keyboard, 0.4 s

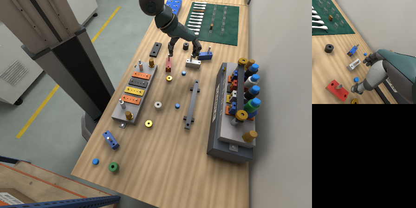R 90 432 493, 0 100 -3, 100 0 -2, 79, tips 15 0 124, 22 94 126, 4 94 125. Base. Camera 524, -4 86 50, 100 5 0

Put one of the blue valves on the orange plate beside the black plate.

> d79 f1 w43 i2 q3 x1
